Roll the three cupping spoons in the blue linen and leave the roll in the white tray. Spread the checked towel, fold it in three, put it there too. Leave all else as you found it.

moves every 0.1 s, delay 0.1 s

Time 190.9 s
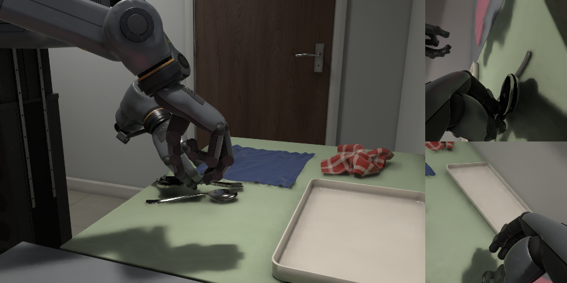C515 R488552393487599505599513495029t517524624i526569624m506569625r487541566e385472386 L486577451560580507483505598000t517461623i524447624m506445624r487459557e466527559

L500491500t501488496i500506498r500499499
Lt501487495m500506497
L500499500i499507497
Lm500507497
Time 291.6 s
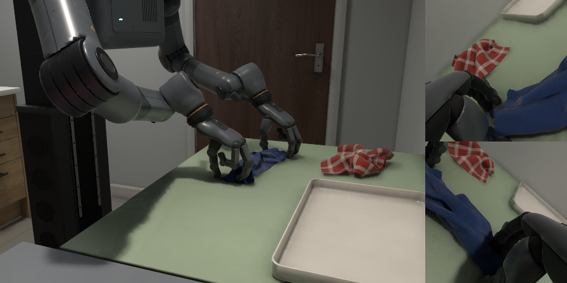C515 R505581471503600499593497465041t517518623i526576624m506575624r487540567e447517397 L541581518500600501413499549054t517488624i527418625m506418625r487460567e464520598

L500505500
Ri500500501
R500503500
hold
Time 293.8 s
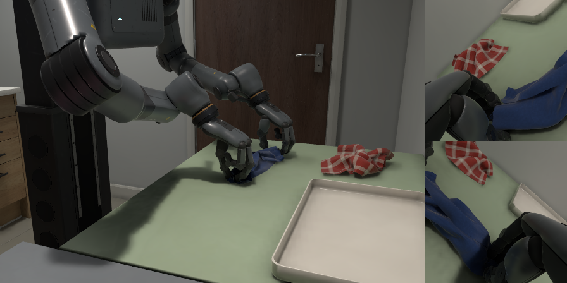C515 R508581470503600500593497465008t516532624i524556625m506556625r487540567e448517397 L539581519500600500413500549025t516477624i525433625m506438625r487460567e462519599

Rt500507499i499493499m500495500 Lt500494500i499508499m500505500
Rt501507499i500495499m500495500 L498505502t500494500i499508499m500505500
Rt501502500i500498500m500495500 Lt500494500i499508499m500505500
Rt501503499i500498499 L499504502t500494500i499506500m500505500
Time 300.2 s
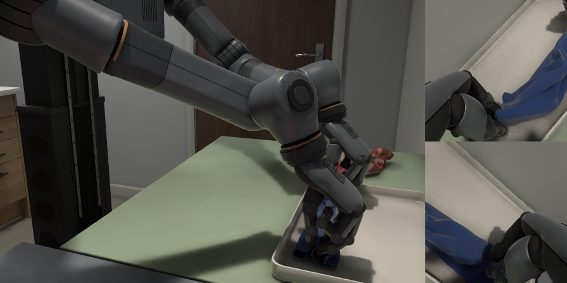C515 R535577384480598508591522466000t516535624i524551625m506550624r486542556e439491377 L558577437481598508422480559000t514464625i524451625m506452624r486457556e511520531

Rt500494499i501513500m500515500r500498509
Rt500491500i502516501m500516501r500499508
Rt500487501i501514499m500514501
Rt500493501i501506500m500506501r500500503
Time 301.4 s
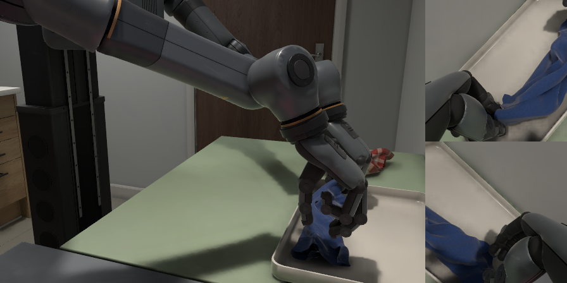C515 R535567385482598506595519475024t517527623i525567625m506567625r487541567e436485374 L558577437481598508422480559000t514464625i524451625m506452624r486457556e511520531

R502497511501483497500
R502497511501482497500
R502498512501482497500
R502498512501483497500
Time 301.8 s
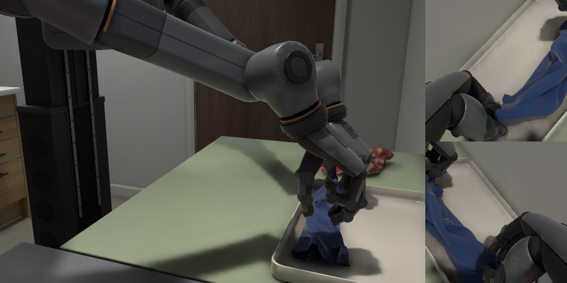C515 R536566389485599503599515498024t517527623i525567625m506567625r487541567e436483374 L558577437481598508422480559000t514464625i524451625m506452624r486457556e511520531

R502498512501483497500
R502498511501483497500
R501499511501482497500
R502498511501482497500
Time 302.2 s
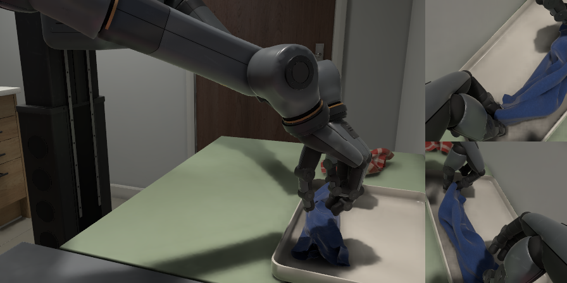C515 R537565394490599500596510528024t517527623i525567625m506567625r487541567e437482374 L558577437481598508422480559000t514464625i524451625m506452624r486457556e511520531

R502498511500483497500
R502498511500483497500
R501498511501482497500
R502498511501482497500e507499502
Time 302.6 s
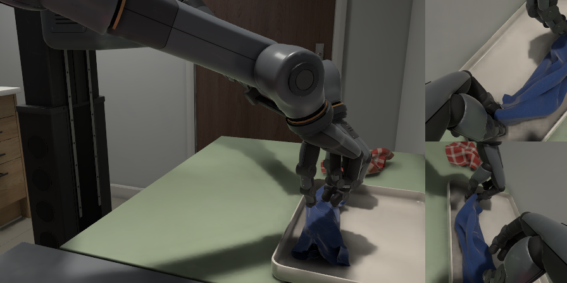C515 R538565398494600499587506549024t517527623i525567625m506567625r487541567e439482374 L558577437481598508422480559000t514464625i524451625m506452624r486457556e511520531

R502498511501483497500
R502498510501484497500
R501499507500487498500
R500499505500491498500
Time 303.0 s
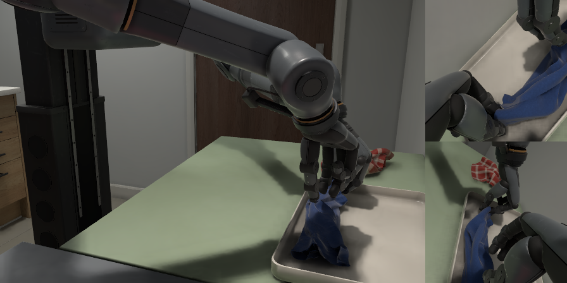C515 R539564403499600499572501569024t517527623i525567625m506567625r487541567e442482375 L558577437481598508422480559000t514464625i524451625m506452624r486457556e511520531

R500499503
R500500501500499500500
hold
hold
Rt500494500i501506500m500506500 Lt507461480i499518491m500515490r500500501
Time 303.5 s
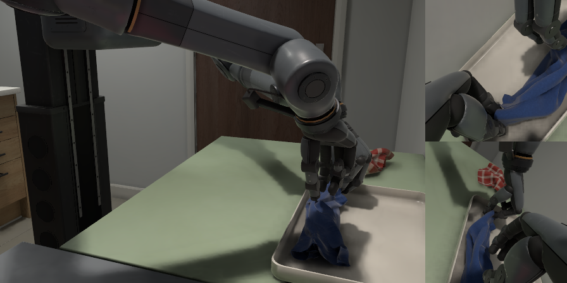C515 R540564404500600499568500573024t517527623i525567625m506567625r487541567e443483376 L558577437481598508422480559000t514464625i524451625m506452624r486457556e511520531

Rt500490500i501510500m500510500 Lt504480491i500501499m500501496r500501505
Lt503502498i501488500m500485500r500503507
Lt502511499i502483501m500483500r500501506
Rm500502500 Lt502515500i502482500m500481501r500500506
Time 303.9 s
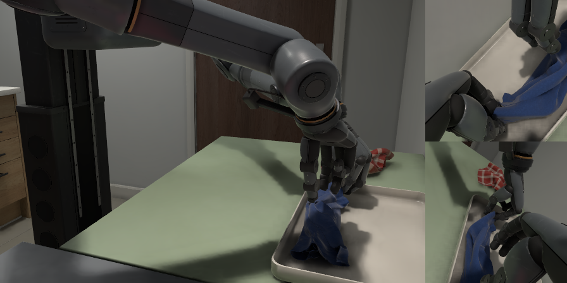C515 R540564404500600499568501573043t517517623i526576625m506576625r487541567e443483376 L558577437481598508422480559006t517464623i525441625m506441624r487460562e511520531

Lt500513501i501488500m500489501r500500504
Lt500505500i500496499m500496500
Lm500501500
L501497503t500499500i500502500
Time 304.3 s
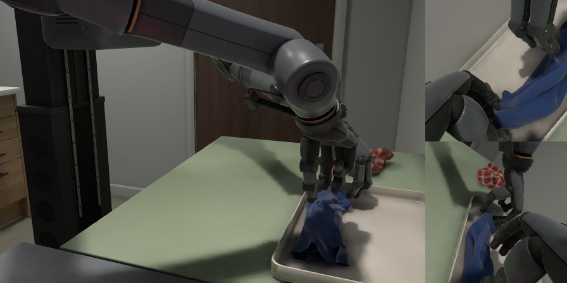C515 R540564404500600499568501573044t517517623i526577625m506577625r487541567e443483376 L558577437481598508422480559028t517475623i526431625m506431624r487459566e511520531

L503492507i500501500
L504482511
L505470514
R499500500500501499500 L509466522500503500500
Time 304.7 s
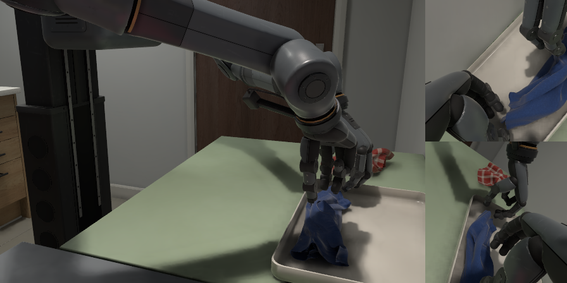C515 R540564404500600499568501573044t517517623i526577625m506577625r487541567e443483376 L560569442481598508422480559026t517475623i525432625m506432624r487460566e513519535

R499500501500505498500 L513472533499507499500
R500500503501509497500 L517484542498511498500
R501499504501513496500 L519494548497514497500
R501499505501515495500 L520501550497516497500
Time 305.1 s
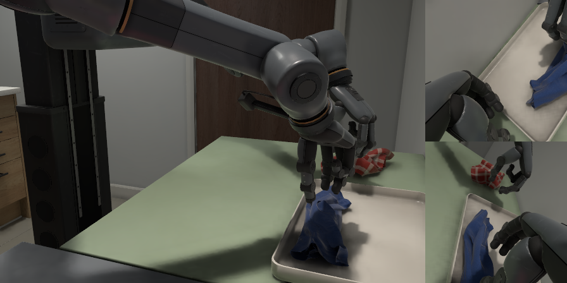C515 R540564404503600500575498566044t517517623i526577625m506577625r487541567e441483375 L566561456485599508429484569026t517475623i525432624m506432624r487460566e515518547

R500500505501516494500 L520503550497516497500
R500500505501516493500 L521503549497516497500
R500500505501516493500 L521502550497516497500e499485538
R500500506501516494500 L520502550497516497500
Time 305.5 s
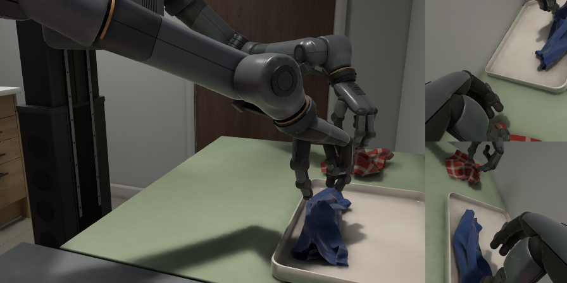C515 R540564407513599499589489544044t517517623i526577625m506577625r487541567e432487374 L577563481492600506450491586026t517475623i525432624m506432624r487460566e514513570

R501500506501516494500 L520503550497516497500
R501500505501517493500 L520504550497515497500
R501500504501517493500e482535515 L521502549497515496500
R501500503501517494500 L518502542497514497500
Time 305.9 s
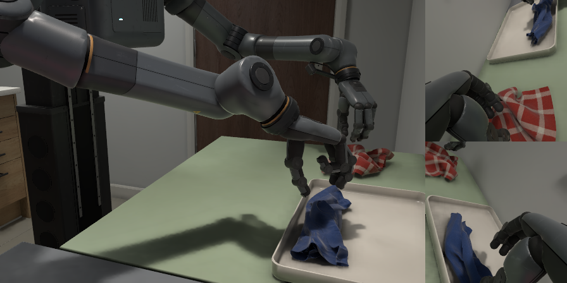C515 R541564409520598497595481523044t517517623i526577625m506577625r487541567e426498378 L585564500498600502469497595026t517475623i525432624m506432624r487460566e513509579

R501500504501516494500 L513502532498510498500
R501501504501516494500 L507501519499506499500
R501500504501517493500 L503500508
R500500504500517493500
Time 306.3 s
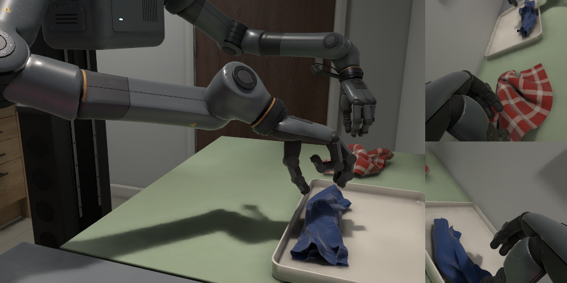C515 R542563411529595492595471495044t517517623i526577625m506577625r487541567e419516389 L590564512500600499482501598026t517475623i525432624m506432624r487460566e513505582

R500500504500516494500
R501500504500513495500
R501500504500510496500
R500500502500506498500
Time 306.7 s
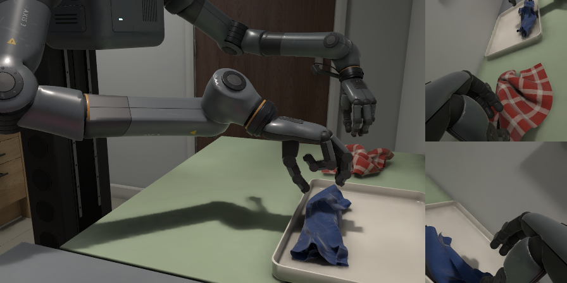C515 R542563412534593486590464476044t517517623i526577625m506577625r487541567e417526400 L590564512500600499482501598026t517475623i525432624m506432624r487460566e514505582

hold
hold
R500500500500500500500
hold
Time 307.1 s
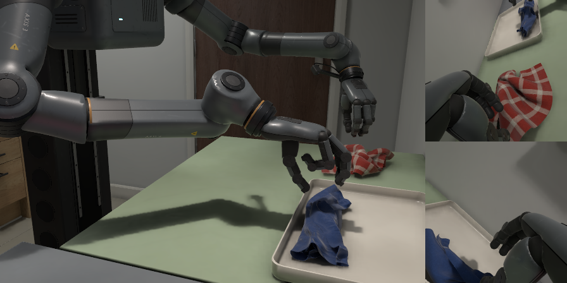C515 R542564412534593485589463474044t517517623i526577625m506577625r487541567e417527401 L590564512500600499482501598026t517475623i525432624m506432624r487460566e514505582

R500505501
R501513501
R501520502
R501522502e501505507
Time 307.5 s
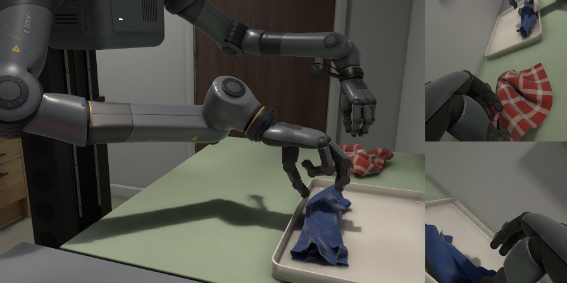C515 R542569413534593485589464474044t517517623i526577625m506577625r487541567e417528403 L590564512500600499482501598026t517475623i525432624m506432624r487460566e514505582

R503519500e503503505
R506512498
R509505497
R511500496
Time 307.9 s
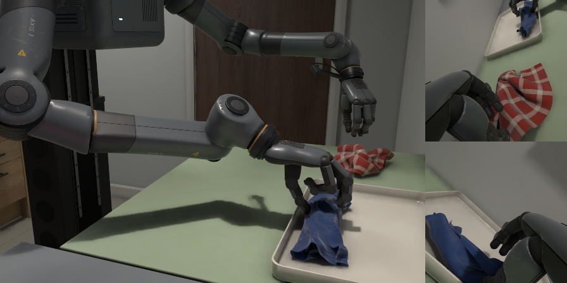C515 R545574412534593485589463474044t517517623i526577625m506577625r487541567e420529405 L590564512500600499482501598026t517475623i525432624m506432624r487460566e514505582

R510495496
R508491496
R507489497
R508489497
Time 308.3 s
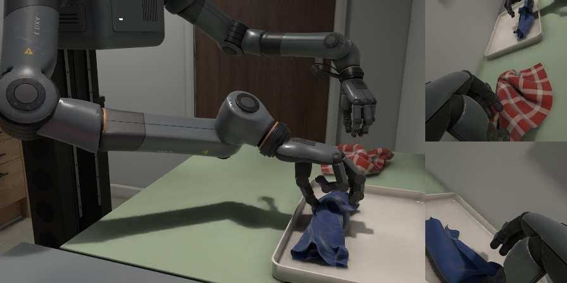C515 R549571411534593485589463474044t517517623i526577625m506577625r487541567e423528404 L590564512500600499482501598026t517475623i525432624m506432624r487460566e514505582

R509490496
R509492496
R507494497
hold
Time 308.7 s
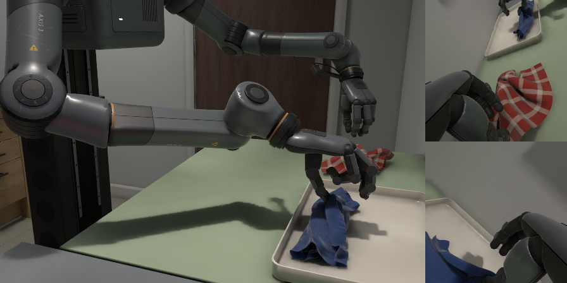C515 R552568409534593485589463474044t517517623i526577625m506577625r487541567e427527403 L590564512500600499482501598026t517475623i525432624m506432624r487460566e514505582

hold
R500500500
hold
R503501499
R507501497
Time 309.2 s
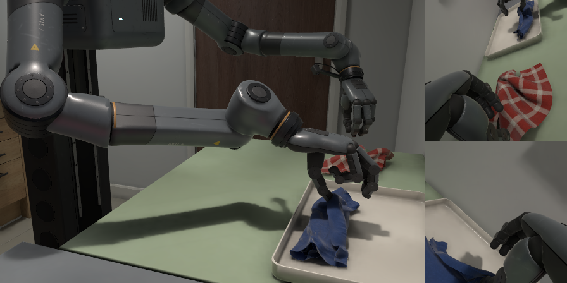C515 R553568409534593485589463474044t517517623i526577625m506577625r487541567e427527403 L590564512500600499482501598026t517475623i525432624m506432624r487460566e514505582

R510502496
R511503496
R511505496
R510506496
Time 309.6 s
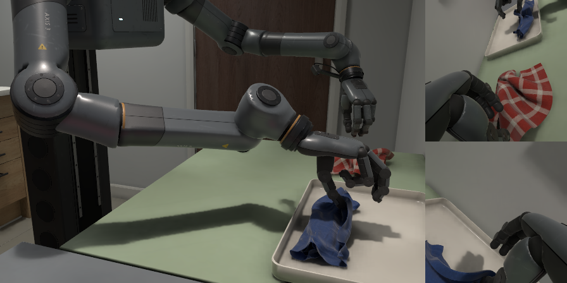C515 R558569407534593485589463474044t517517623i526577625m506577625r487541567e432527403 L590564512500600499482501598026t517475623i525432624m506432624r487460566e514505582

R509508496
R509508496
R508508497e508499501
R506509498
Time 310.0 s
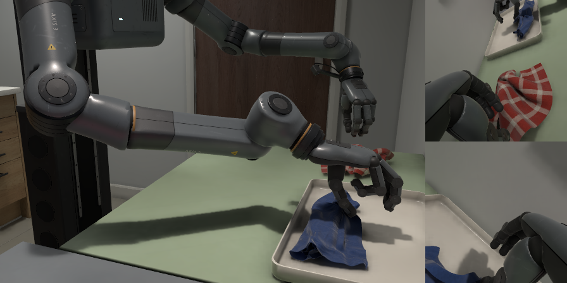C515 R561573405534593485589463474044t517517623i526577625m506577625r487541567e435527405 L590564512500600499482501598026t517475623i525432624m506432624r487460566e514505582

R505508498
R505507498
R503505498
hold
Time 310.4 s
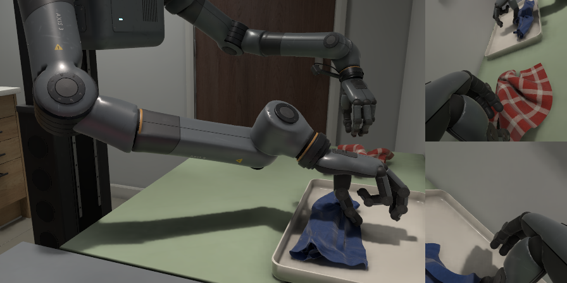C515 R563576404534593485589463474044t517517623i526577625m506577625r487541567e437527406 L590564512500600499482501598026t517475623i525432624m506432624r487460566e514505582

hold
hold
R501491498t500501500i500499500 L496499490500497500500t500506500i501494500m500494500
R499482495501500501500t501510499i500495499m500495499r500500499 L492497478500493500500t500508500i501492500m500492500
R488479487502501505500t500502500i500498500m500498500r500499500 L487495465500488500500
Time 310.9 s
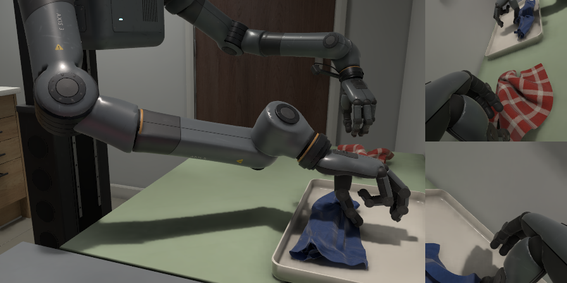C515 R564574404534593485589463474043t517517623i526576625m506577625r487541567e437526404 L589564509500600499478501598031t517477624i526429625m506429624r487460566e513506582

R474482478504502509500t500507499i500496499m500496499r500500499 L484493455500485500500
R464488473505502512500t501516497i499491499m500492498r500500497 L482493450500483500500
R459492472506502514500t500502500i500498500m500498500r500500499e477474467 L482493449500482500500
R457494472507502515500t500495501i500502501m500501501r500500501 L482493449500482500500
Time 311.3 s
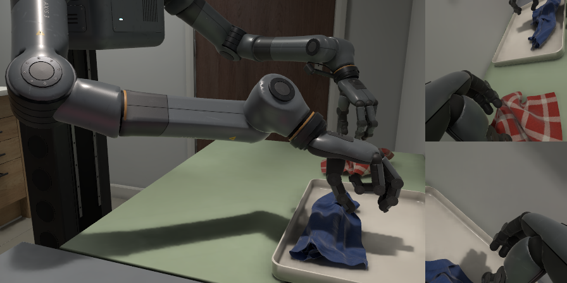C515 R551567395520598491593478470024t517529622i526569624m506570623r487540565e428517391 L582561489500600500456500590041t517482623i526424625m506424624r487460566e512512575

R459494474506502514500 L483493450500483499500
R468495479505501511500 L482495450500484499500
R478497485503501508500 L480498451500484500500
R489498492502501505500 L477502453500485500500
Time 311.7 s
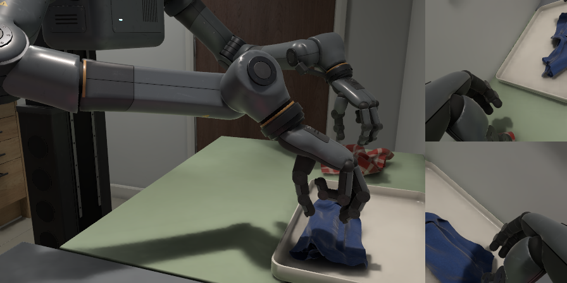C515 R535565385502600499594497467035t517521623i526573625m506573625r487540567e420508383 L574559467500600500435500576042t517482623i526424625m506424624r487460566e512520560

L475506454500487500500
L474509456500489500500
L474511459500490500500
L478509468500492499500
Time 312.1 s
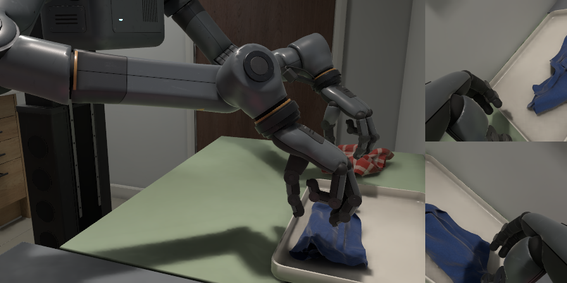C515 R533565384499600500594501466036t517521623i526573625m506573625r487540567e420507383 L564561449500600500423500564042t517482623i526424625m506424624r487460566e509524547

L485506478500495499500
R500500500 L493503490
L498501498
hold
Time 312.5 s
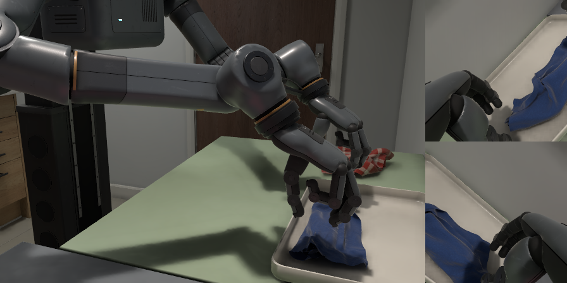C515 R533565384499600500594501466036t517521623i526573625m506573625r487540567e420507383 L557564439501600501418500557042t517482623i526424625m506424624r487460566e505526537

hold
R500508500t500497500i500502500m500503500 L501508499500499500500t500501500i500499500m500499500
R501516500t500493500i501507500m500507500 L502516498500498501500
R501523501500501500500m500507500 L503524497
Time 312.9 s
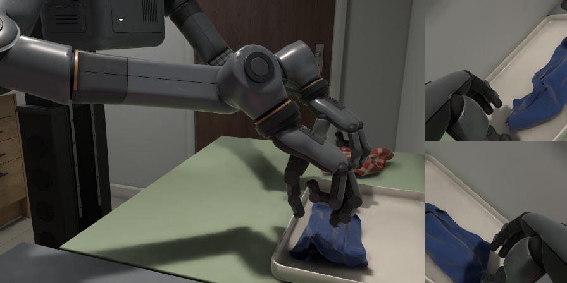C515 R533567384499600500594501466038t517520623i526574625m506574625r487540567e421509384 L557567439500600501417500556042t517483623i526424625m506424624r487460566e505526537

R502526502 L504527496499498501500
R501522501 L503522497e501498497
R500514500 L501514499e505496500
R500509501 L500509500e505496501
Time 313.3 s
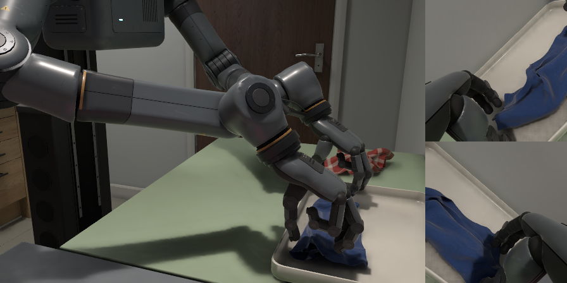C515 R534577384499600500594501465050t517514623i527580625m506580625r487540567e422513387 L558576437499600500416499554043t517483623i526423625m506423624r487460566e505525535

R499507501 L500508500e505497501
R499504500
hold
hold
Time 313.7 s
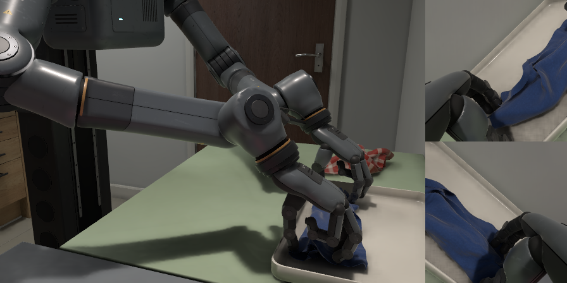C515 R533579384499600500594501465050t517514623i527580625m506580625r487540567e422514387 L559579437499600500416499554043t517483623i526423625m506423624r487460566e506525535

hold
R500500500 L500501501
R500502500 L500502501
R501504500 L500504500
R500504500 L500504500
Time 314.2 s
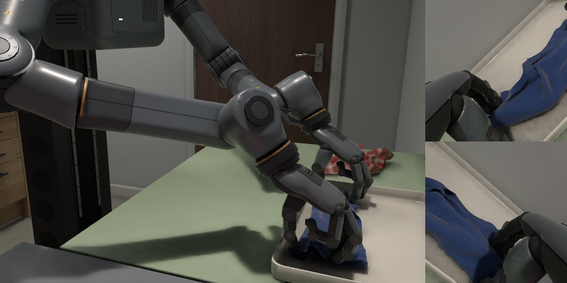C515 R533580384499600500594501465050t517514623i527580625m506580624r487540567e422514388 L559580438499600500416500554043t517483623i526423625m506423624r487460566e506525535

R500504500 L499504500
L499504500
R499505500 Lm500499501
Lt500501500
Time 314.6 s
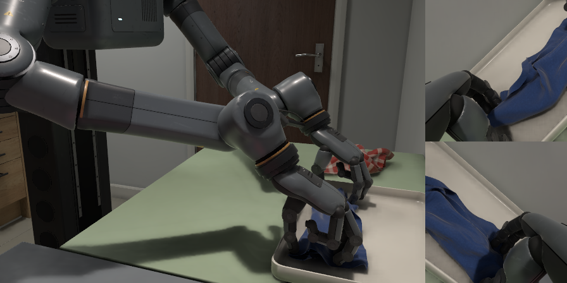C515 R534580384500600500594500465050t517514623i527580625m506580624r487540567e422514388 L558580437500600499416500554043t517483623i526423625m506424624r487460566e506525535

hold
Rt500499501
Lt500501500
Rt500506500i500495500m500495500 Lt500496500i500505500m500504500
Rt500505500
Ri500495500 L499504501m500504500
Rt500505500i499495500m500495500 Lt500495500i500505500m500504500
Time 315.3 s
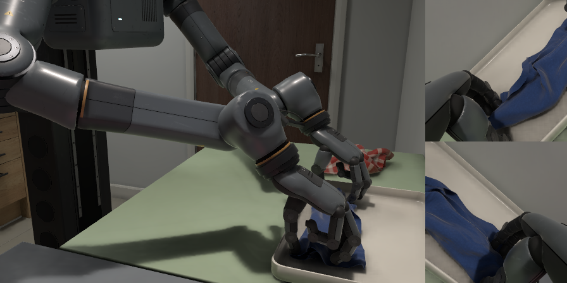C515 R533580385500600500594500465043t516517624i526576625m506576624r487540567e423514388 L558580438500600500416500554038t516482623i526427625m506427624r487460566e506525535

Ri499495500m500495500 Lm500504500
R500505499i499495500 Lt500496500i500504500m500504501
Rt501505500i499494500m500495500 L501505500t500495500i500505500m500504501
Rt501505500i499494500m500496500 Lm500504501
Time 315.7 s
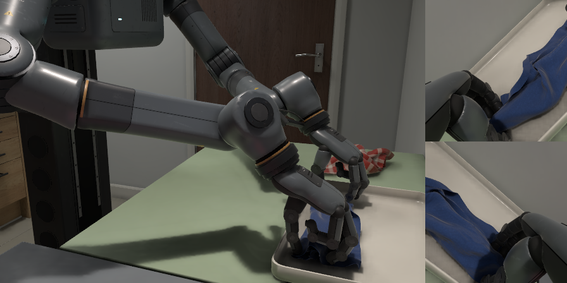C515 R533580384500600500594500465034t516519624i526570625m506570624r487540567e423514388 L558580438499600500416500554031t516480624i525432625m506433624r487460566e506525535

Rt501505500i499494500m500496500 L501505500t500495500i500505500m500504500
Rt500505500i499494500m500495500 Lt501494500i500505500m500505500
Rt500506500i499494500 Lt501494500i500505500m500505500
Rt500506500i499494500m500495500 Lt501493500i500505500m500504500
